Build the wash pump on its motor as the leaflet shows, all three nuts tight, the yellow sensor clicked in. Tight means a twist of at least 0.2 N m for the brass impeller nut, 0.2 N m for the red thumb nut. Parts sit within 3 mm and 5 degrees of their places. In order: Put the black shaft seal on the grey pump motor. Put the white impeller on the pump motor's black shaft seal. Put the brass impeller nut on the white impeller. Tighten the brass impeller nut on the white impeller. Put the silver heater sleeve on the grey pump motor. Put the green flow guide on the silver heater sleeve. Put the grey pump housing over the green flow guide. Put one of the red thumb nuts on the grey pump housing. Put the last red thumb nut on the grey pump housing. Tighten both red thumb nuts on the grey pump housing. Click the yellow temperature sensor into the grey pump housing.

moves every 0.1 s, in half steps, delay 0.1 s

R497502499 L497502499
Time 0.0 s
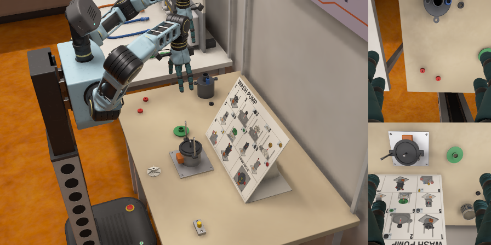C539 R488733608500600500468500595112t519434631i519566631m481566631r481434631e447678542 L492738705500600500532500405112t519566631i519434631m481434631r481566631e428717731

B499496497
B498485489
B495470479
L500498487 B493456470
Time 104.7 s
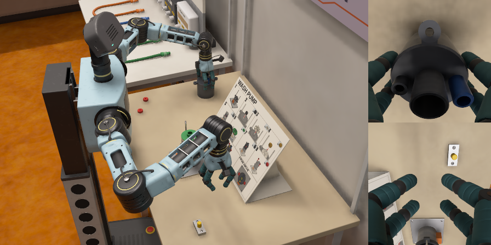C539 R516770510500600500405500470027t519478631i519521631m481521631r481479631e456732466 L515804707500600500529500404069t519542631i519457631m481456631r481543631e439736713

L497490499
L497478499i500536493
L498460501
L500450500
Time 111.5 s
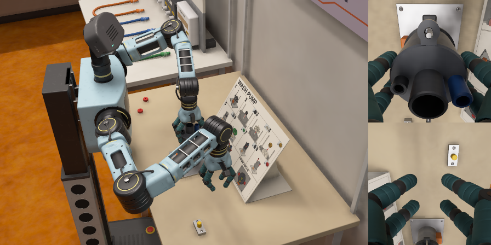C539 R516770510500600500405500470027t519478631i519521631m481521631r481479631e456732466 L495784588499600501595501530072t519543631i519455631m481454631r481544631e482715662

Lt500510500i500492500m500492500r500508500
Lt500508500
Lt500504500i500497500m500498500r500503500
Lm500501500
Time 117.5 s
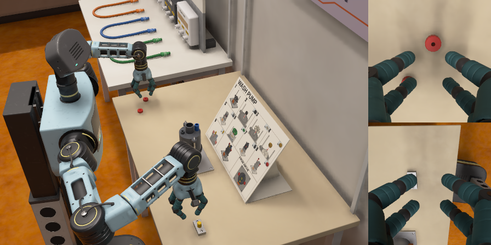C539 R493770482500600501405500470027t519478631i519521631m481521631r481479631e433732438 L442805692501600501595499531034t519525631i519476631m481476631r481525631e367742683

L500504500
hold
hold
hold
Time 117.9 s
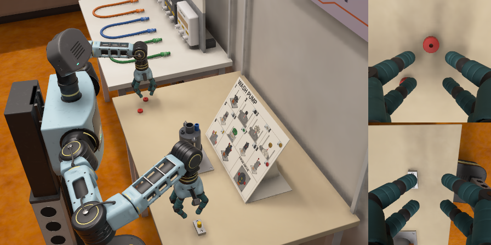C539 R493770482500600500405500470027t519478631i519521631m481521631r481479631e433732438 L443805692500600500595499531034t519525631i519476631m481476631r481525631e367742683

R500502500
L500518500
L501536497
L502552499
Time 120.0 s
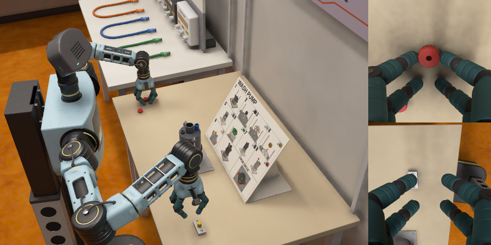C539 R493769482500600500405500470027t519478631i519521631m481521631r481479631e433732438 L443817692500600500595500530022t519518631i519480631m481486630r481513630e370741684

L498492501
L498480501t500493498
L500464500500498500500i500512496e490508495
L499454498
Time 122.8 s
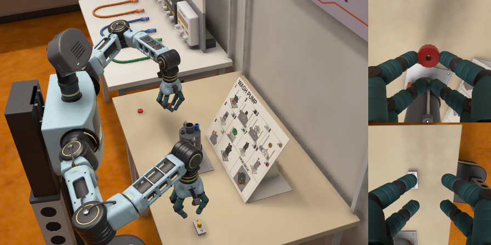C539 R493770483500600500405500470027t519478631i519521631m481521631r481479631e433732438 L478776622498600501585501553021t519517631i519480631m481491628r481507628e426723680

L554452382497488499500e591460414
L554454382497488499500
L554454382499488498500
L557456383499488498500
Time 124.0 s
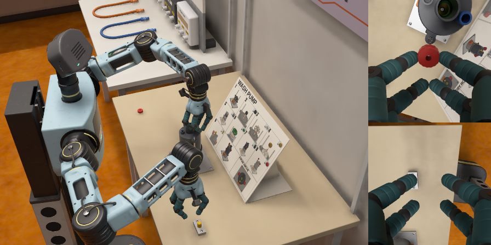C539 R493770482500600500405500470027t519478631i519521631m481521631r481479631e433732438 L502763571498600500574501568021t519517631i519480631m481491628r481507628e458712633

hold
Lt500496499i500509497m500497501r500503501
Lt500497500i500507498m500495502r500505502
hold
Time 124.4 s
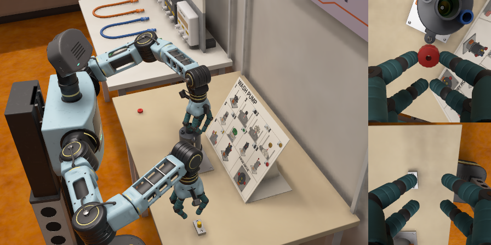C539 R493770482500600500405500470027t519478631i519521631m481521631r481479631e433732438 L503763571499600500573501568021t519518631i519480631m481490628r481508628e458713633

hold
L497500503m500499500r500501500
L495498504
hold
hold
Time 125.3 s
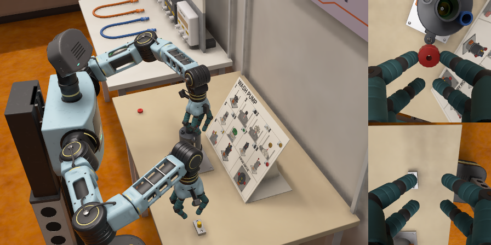C539 R493770482500600500405500470027t519478631i519521631m481521631r481479631e433732438 L502764572499600500574501568022t519518632i519480631m481487630r481512629e458713634

L497548503
L499546503
L498536501
L498522501
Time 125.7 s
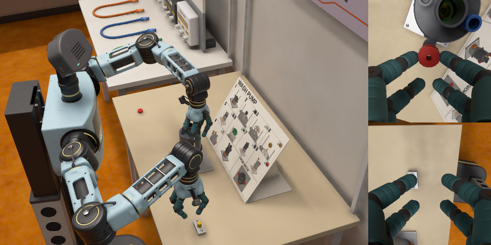C539 R493770482500600500405500470027t519478631i519521631m481521631r481479631e433732438 L502771572499600500573501568022t519518632i519480631m481487630r481512629e459716635

L496510501
hold
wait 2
L499508503
L498514501
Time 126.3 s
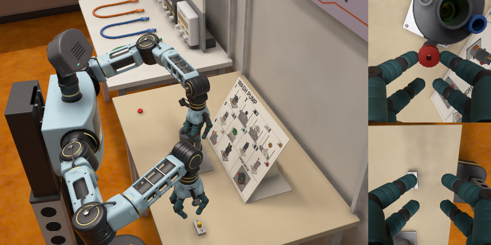C539 R493770482500600500405500470027t519478631i519521631m481521631r481479631e433732438 L502773572499600500573501568022t519518632i519480631m481487630r481512629e459717635

L498520501
L496520501500502500500
L496514499500516500500
L493506498500532500500
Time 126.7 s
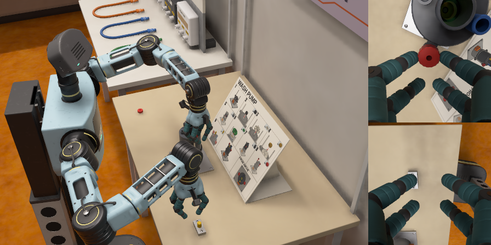C539 R493770482500600500405500470027t519478631i519521631m481521631r481479631e433732438 L502776572499600500574501568022t519518632i519480631m481487630r481512629e459718635

L492502496500544500500
L490502497500548500500t500495498m500501500
L490502497500548500500r500499500
L491502499498546501500i500508498
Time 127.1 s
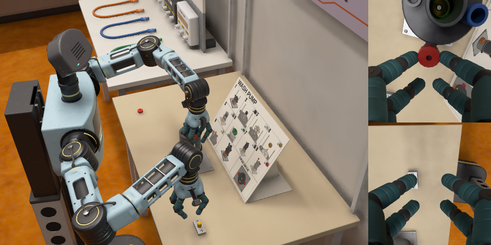C539 R493770482500600500405500470027t519478631i519521631m481521631r481479631e433732438 L501776571498600500587501550021t519518631i519480631m481487630r481512629e460719635

L492502501498532501500
hold
Lr500499500
Lm500501500
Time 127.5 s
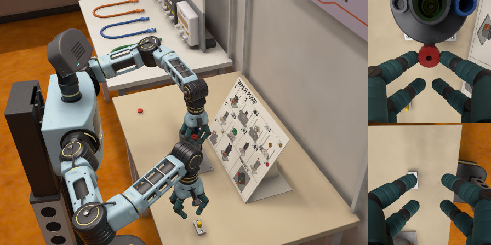C539 R493770482500600500405500470027t519478631i519521631m481521631r481479631e433732438 L500776571498600500595502531021t519517631i519480631m481488629r481511629e460720635

Lt499494498m500501499
R498500505t500499500i500502500m500502500r500498500 Lt500496499i500506499
R498500520 Lt500499500i500502500m500499500
R501500540 Lt500501500i500499500m500498501r500502500
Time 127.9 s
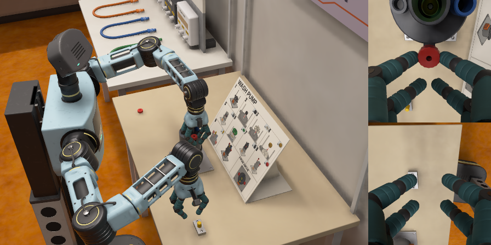C539 R493770483500600500405500470028t519478631i519522631m481522631r481478631e433732438 L500776571498600500595502531021t519518631i519480631m481489629r481510629e460720635

R504500573 L498502501t500503500i500497500m500496501r500504500
R506502602 L498498501t500505500i500495500m500494501r500506501
R507502625 L498484501m500495500r500505500
R508502635 L499466503t500504500m500492501r500509501
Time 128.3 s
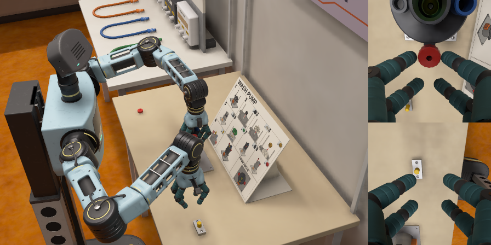C539 R494770495500600500405500470030t519477631i519523631m481523631r481477631e440730441 L500776571498600500595502531029t519522631i519477632m481484630r481514629e460720635

R508500639e593474567 L498448505m500493501r500508501
R508500639e590470577 L497440510m500494501r500507501
R508502639 L497446535r500505501
R508502639 L495462565
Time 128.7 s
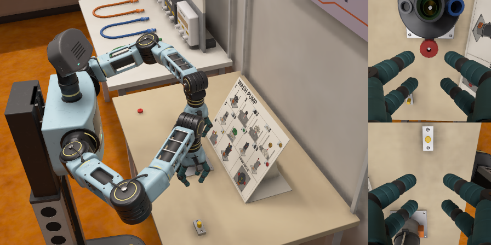C539 R496770518500600499405499470030t519477631i519523631m481523631r481477631e456726452 L500767572498600500595502531034t519525631i519475632m481477631r481522630e459716635

R508502641 L490482599
R509500643 L482496618m500499500
R509500643 L470510629500502500500e448502607
R508502639 L460518630
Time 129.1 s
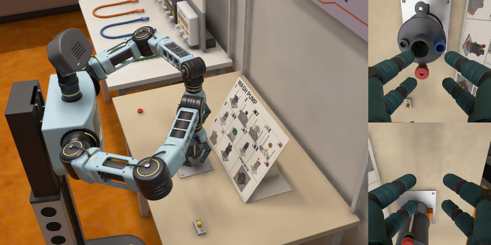C539 R498770542499600499405499470030t519477631i519523631m481523631r481477631e469723469 L499764588499600500595501531034t519525631i519475632m481476631r481525631e455715647

R508502633 L453524626502500499500
R506502623501500497500 L447526622
R505502595 L441530618
R503502569 L434534616
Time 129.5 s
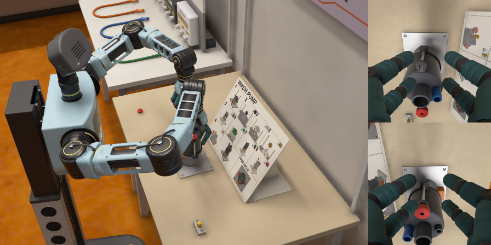C539 R500770565499600499405499470030t519477631i519523631m481523631r481477631e477722490 L491767610500600500595500531034t519525631i519475632m481475631r481525631e443717666

R502502535 L428538611
L425540606
L421542601
L419546598
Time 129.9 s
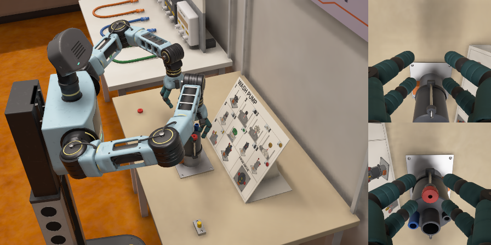C539 R500770572500600500405500470030t519477631i519523631m481523631r481477631e478721499 L479774629500600500595500531034t519525631i519475632m481475631r481525631e426723680

L417548596501500502500
L414550595
L413550591
R497500499 L412554589
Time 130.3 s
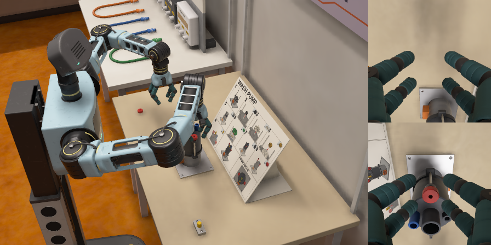C539 R500770572500600500405500470030t519477631i519523631m481523631r481477631e478721498 L465781646500600499595500531034t519525631i519475632m481475631r481525631e405731688

L412556588
L412560588e368542480
Re498492501 L414562587502500499500e373540468
L417564584e383534460
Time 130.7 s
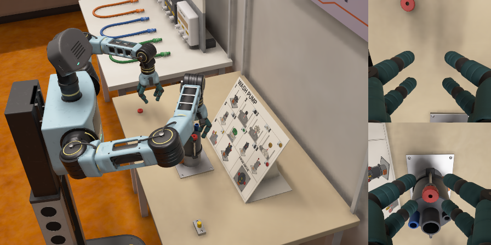C539 R500770572500600500405500470030t519477631i519523631m481523631r481477631e478721499 L451791661500600499595500531034t519525631i519475632m481475631r481525631e381738688

L422566582e401522458
L432564574e421516462
L449552560e448506471
L464538542e468500481
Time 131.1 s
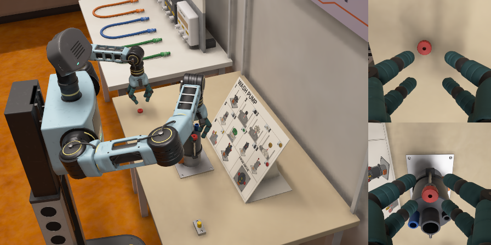C539 R500770572500600500405500470030t519477631i519523631m481523631r481477631e478720499 L438802675501600499595500531034t519525631i519475632m481475631r481525631e363743681

L481522524e484500491
hold
hold
hold
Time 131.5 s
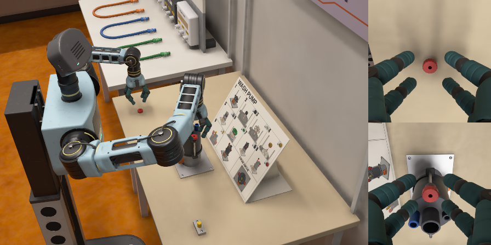C539 R500770572500600500405500470030t519477631i519523631m481523631r481477631e478721499 L435805679500600500595500531034t519525631i519475632m481475631r481525631e359743678

hold
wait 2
R499502496 L499502496
hold
hold
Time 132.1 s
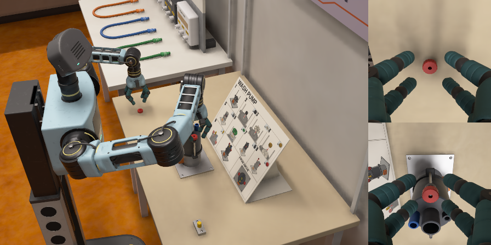C539 R500770572500600500405500470030t519477631i519523631m481523631r481477631e478721499 L435805679500600500595500531034t519525631i519475632m481475631r481525631e359743678

R497500497 L499502496
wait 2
L499516498
L499534498
R499502498 L501548497
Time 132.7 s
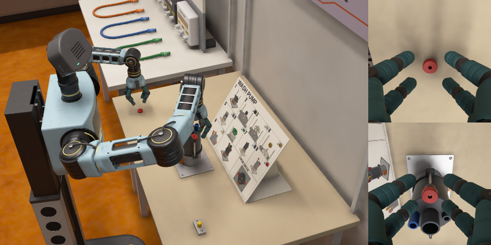C539 R500770571500600500405500470030t519477631i519523631m481523631r481477631e478721498 L435806679500600500595500531034t519525631i519475632m481475631r481525631e359743678

L501552497
L499548498
L497538497
L497524497
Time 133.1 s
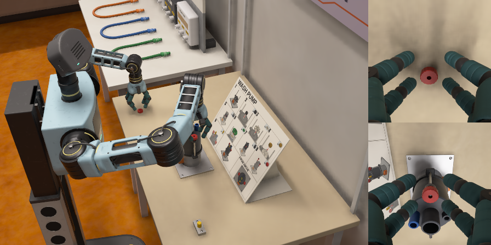C539 R500770571500600500405500470030t519477631i519523631m481523631r481477631e478721498 L436814679500600500595500531034t519525631i519475632m481475631r481525631e361742680

hold
L499504498
hold
hold
hold
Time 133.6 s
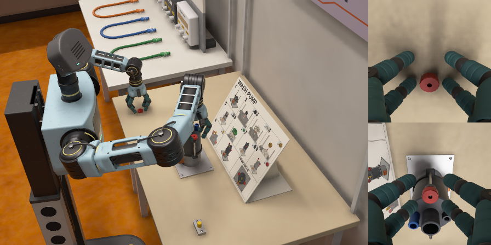C539 R500770571500600500405500470030t519477631i519523631m481523631r481477631e478721498 L435817679500600500595500531034t519525631i519475632m481475631r481525631e362742680

hold
L499498498
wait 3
L497500499500502500500t500495500i500506499m500505500r500495500
Lm500510500
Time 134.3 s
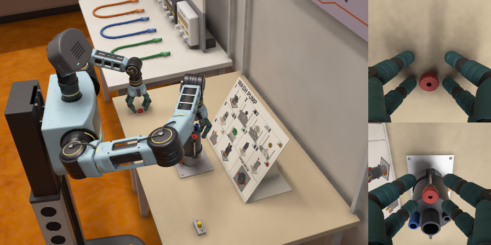C539 R500770571500600500405500470030t519477631i519523631m481523631r481477631e478721498 L436817679500600500595500531034t519525631i519475632m481475631r481525631e362742680

Lt500495500i500506500m500505500r500495500
L499502498t500495500i500505500m500505500r500495500
Lt500495500i500505500m500500501r500498500
Lt500498499i500503499m500504499r500496499
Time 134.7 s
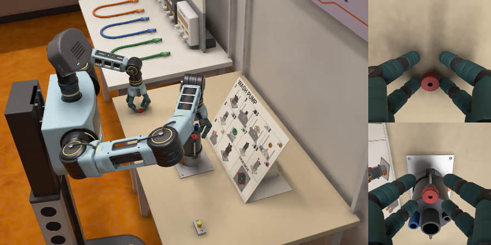C539 R500770571500600500405500470030t519477631i519523631m481523631r481477631e478721498 L435817679500600500595500530020t519518631i519482631m481482631r481520631e362742680

Lt500496498i500507497m500509497r500492497
Li500507497m500511496r500491497
Lr500491497
L497498499
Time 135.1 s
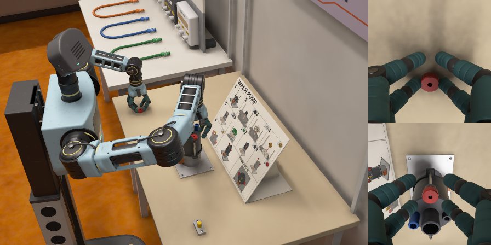C539 R500770571500600500405500470030t519477631i519523631m481523631r481477631e478721498 L436817679500600500595500530009t519513630i519489629m481483631r481519631e362742680

L497490499i500501500e494508496
L497478499
L499462498
L499450498500498500500
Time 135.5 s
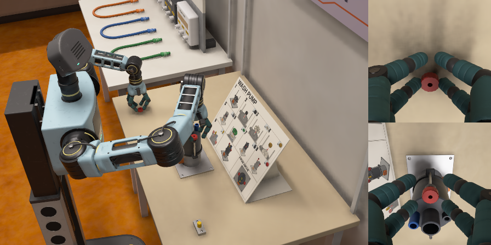C539 R500770571500600500405500470030t519477631i519523631m481523631r481477631e478721498 L435814679500600500595500530007t519513629i519490628m481483631r481519631e361743680

L499452498
L499464498
L497480499
hold
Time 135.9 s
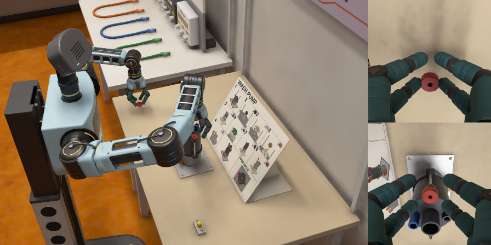C539 R500770571500600500405500470030t519477631i519523631m481523631r481477631e478721498 L435807679500600500595500531007t519513629i519490628m481483631r481519631e359742679

hold
hold
L508494487500498500500
L522486471500496500500
L544472451500492500500
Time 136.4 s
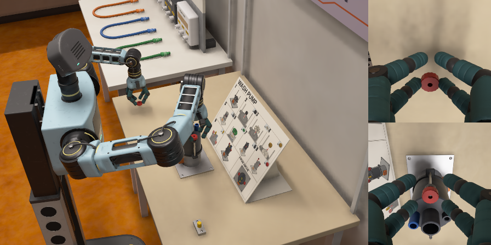C539 R500770571500600500405500470030t519477631i519523631m481523631r481477631e478721498 L436806678500600500595500531007t519513629i519490628m481483631r481519631e360742679

L563462438500490500500
L581454430500486500500
L588448425500486500500
L594444423499484498500
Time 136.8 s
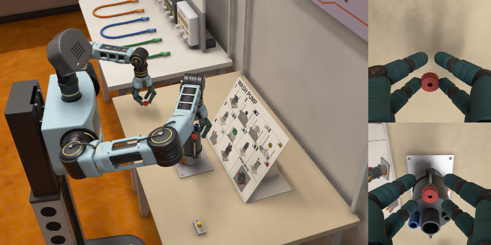C539 R500770571500600500405500470030t519477631i519523631m481523631r481477631e478721498 L445800669500600500593500536007t519513629i519490628m481483631r481519631e371740684

L593444421499484498500
L593440419499484498500
L588440417499484498500e628456496
L584438414499484498500e623450487
